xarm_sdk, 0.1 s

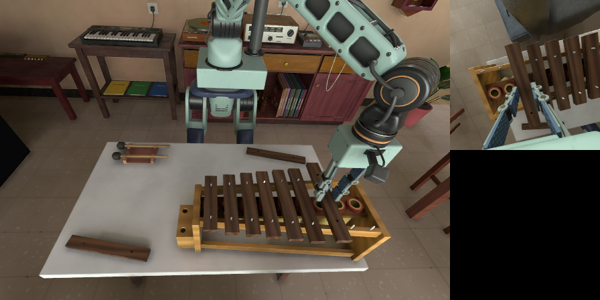R 598 240 954, 0 -1 -100, 0 -100 1, 31. Base. Camera 882 -42 1376, -71 6 -71, 3 100 5
arm.set_servo_cartesian([598.4, 239.7, 954.3, 179.3, -0.3, -0.2])
arm.set_gripper_position(190)
base.move(0.0, 0.0, 0.0)

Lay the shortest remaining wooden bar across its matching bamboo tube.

arm.set_servo_cartesian([597.2, 239.9, 949.5, 179.4, -0.2, -0.2])
arm.set_gripper_position(136)
base.move(-0.1, 0.0, 0.0)
